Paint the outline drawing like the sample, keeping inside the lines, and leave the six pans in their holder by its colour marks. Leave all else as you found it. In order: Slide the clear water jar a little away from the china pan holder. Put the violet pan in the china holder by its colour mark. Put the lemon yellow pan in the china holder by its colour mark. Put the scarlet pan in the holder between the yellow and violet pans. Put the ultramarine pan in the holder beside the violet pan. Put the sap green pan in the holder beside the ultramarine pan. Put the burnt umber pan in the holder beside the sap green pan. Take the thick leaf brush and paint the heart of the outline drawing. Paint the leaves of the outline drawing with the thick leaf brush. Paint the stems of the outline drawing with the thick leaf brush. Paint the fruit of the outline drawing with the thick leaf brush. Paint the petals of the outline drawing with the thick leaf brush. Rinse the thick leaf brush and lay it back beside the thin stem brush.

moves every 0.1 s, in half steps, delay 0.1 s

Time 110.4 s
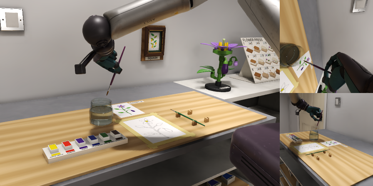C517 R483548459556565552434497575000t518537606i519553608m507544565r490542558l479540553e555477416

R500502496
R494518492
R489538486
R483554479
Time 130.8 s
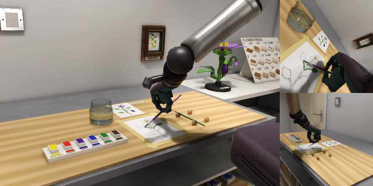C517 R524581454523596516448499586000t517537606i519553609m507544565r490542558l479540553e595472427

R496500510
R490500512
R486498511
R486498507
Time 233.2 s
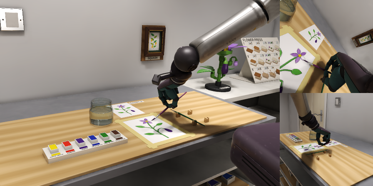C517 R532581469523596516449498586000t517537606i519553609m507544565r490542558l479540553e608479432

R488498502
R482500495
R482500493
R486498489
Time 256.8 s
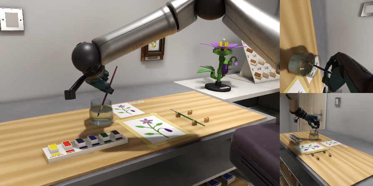C517 R478564453556565552434497575000t517537606i519553609m507544565r490542558l479540553e548489420

R498498506
R513500487e506500504
R508496492
R492496510
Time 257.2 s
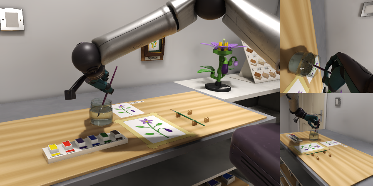C517 R477564454556565552434497575000t517537606i519553609m507544565r490542558l479540553e547490420

R498498506
R513500487
R508498492
R492496510
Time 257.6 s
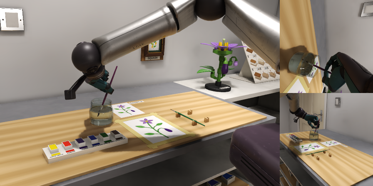C517 R478564453556565552434497575000t517537606i519553609m507544565r490542558l479540553e548490420

R498498506
R513500487
R508498492
R492496510
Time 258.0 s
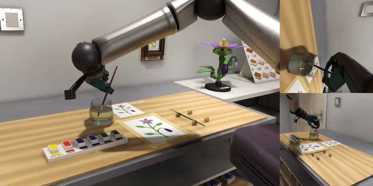C517 R478564453556565552434497575000t517537606i519553609m507544565r490542558l479540553e548489420

R498498506
R515498485
R517498485
R504492500
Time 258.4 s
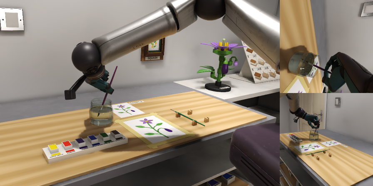C517 R478564453556565552434497575000t517537606i519553609m507544565r490542558l479540553e548489420

R503474516
R513448521
R525426523
R533416523e546456504
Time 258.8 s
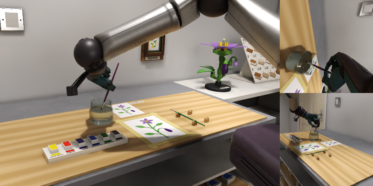C517 R479558456556565552434497575000t517537606i519553609m507544565r490542558l479540553e552485420

R543428520
R551448514
R552476508502508506500
R546496508503516514500
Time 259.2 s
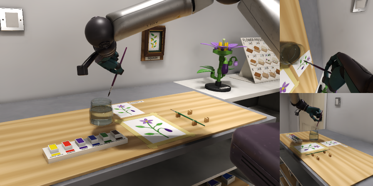C517 R487547460556565552434497575000t517537606i519553609m507544565r490542558l479540553e561478420

R546510508503524520500
R550516508503530524500
R556518508503534526500
R558518508503534528500
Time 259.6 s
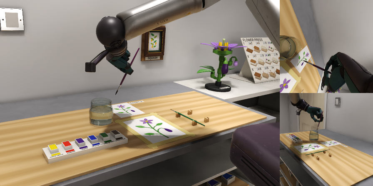C517 R495549461554571545447488584000t517537606i519553609m507544565r490542558l479540553e565476422

R556518508503534528500
R556518508503534528500
R556518508505534528500e527504515
R558518508505534526500
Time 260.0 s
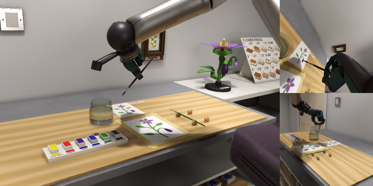C517 R503553462550579536466480592000t517537606i519553609m507544565r490542558l479540553e568476423

R558518508503534526500
R558518508503534528500
R558518508503534528500
R558520508503534528500
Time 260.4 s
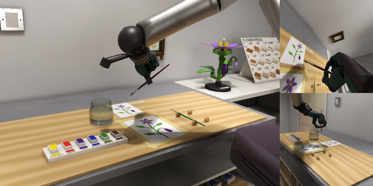C517 R514557464541587527493473596000t517537606i519553609m507544565r490542558l479540553e576476426

R558520508503534526500
R558520508503534526500
R558520506503534528500
R558518506505534528500
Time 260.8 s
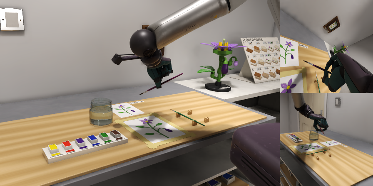C517 R524561465531593521519472594000t517537606i519553609m507544565r490542558l479540553e583475427

R558520506503534528500e544502510
R558520508503534526500e546504510
R558520508503534526500e548504510
R558520506503532526500
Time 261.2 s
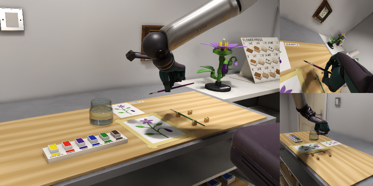C517 R533565467519597518543475587000t517537606i519553609m507544565r490542558l479540553e591475429

R558520506503532528500
R560520506503534528500
R560520506505534528500
R558520504505534528500
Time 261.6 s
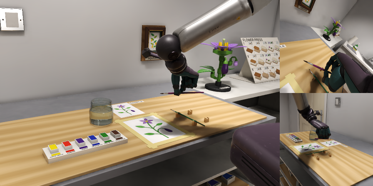C517 R543569468505598518563483575000t517537606i519553609m507544565r490542558l479540553e600475429

R558520506505534528500
R558524506503532528500
R554538506503530524500e548516508
R544552504501526520500
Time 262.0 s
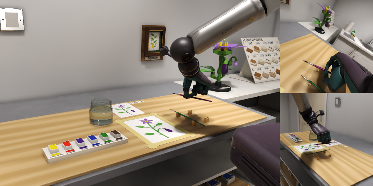C517 R553574470492597521580494560000t517537606i519553609m507544565r490542558l479540553e609475429

R528562501501516514500
R516560499
R506540498500502502500
R502518498
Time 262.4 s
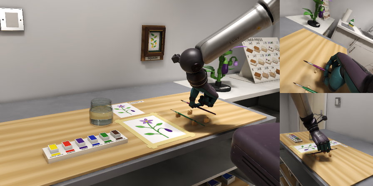C517 R557584470486596522585500552000t517537606i519553609m507544565r490542558l479540553e610481433

hold
hold
R502508498
R502516498502500500500
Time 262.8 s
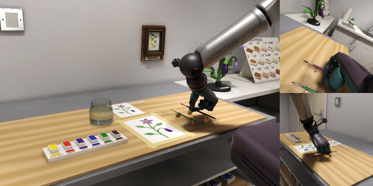C517 R557586470486597522585500552000t517537606i519553609m507544565r490542558l479540553e610482433

R502514498
hold
hold
hold
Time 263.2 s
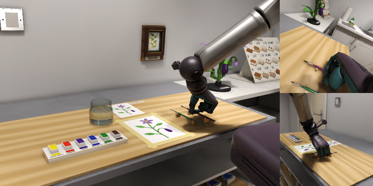C517 R557588470486596523585500552000t517537606i519553609m507544565r490542558l479540553e609483434

Rt500502499i500498499
Rt501500500i500499500l500500501
Rt500498500i500502500l500500501
Rt500495500i500505500l501500500
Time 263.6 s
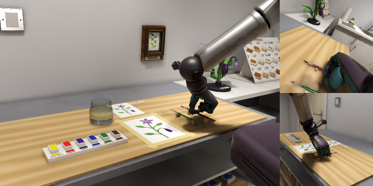C517 R557588470486596523585500552000t518537607i519553609m507544565r490542558l479540554e609483434

Rt500490500i499514499m500500502r500500502l500500501
Rt498481502i497522499m500499506l501499502
Rt497485500m500499507r501497504l501498503
Rt498491500m500500506r500498504l501499503
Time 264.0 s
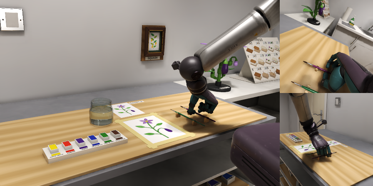C517 R557588470486596523585500552019t517523608i517570608m507543568r490542559l479539555e609483434

Rt500498499m500500504r500500502
Rr500500502
Rr500500502l500500501
Rm500500501r500500502l500500501
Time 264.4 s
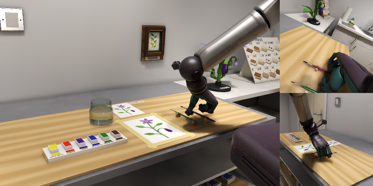C517 R557588470486596523585500552027t516518607i516576608m507543573r490541562l479539557e609483434

Rr500500502l500500501
Rr500500502l500500501
R502484498l500501501
R502456498
